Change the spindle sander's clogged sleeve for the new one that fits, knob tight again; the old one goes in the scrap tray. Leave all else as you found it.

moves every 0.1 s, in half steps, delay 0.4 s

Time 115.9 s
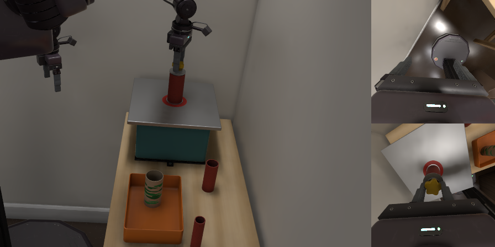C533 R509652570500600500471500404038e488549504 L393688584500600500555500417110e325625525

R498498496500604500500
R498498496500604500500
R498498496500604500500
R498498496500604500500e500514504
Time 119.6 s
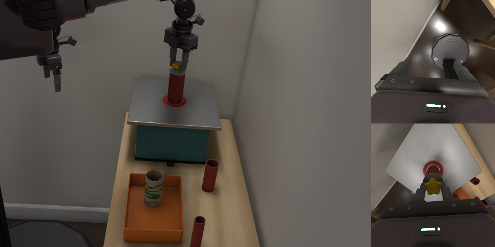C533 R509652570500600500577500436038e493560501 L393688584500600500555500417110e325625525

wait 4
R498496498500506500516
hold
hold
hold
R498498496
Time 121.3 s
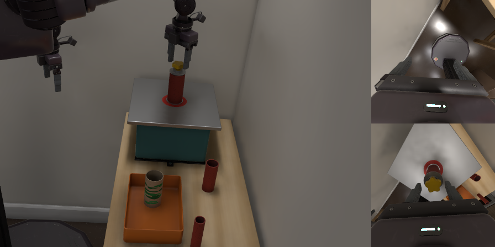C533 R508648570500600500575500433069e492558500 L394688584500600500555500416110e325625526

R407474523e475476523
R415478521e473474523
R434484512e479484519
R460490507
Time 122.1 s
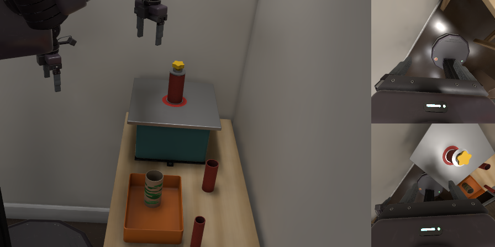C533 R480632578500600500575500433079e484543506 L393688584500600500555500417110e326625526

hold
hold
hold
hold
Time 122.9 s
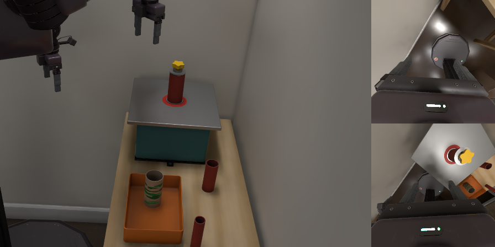C533 R479632578500600500575500433079e484543506 L393688584500600500555500417110e326625526

hold
hold
hold
hold
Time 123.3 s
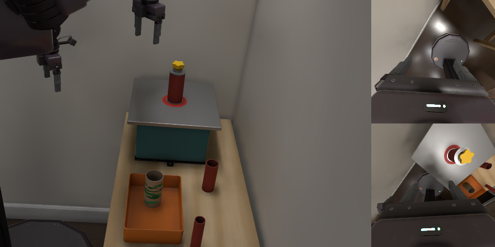C533 R480632578500600500575500433079e484543506 L393688584500600500555500417110e326625526

done
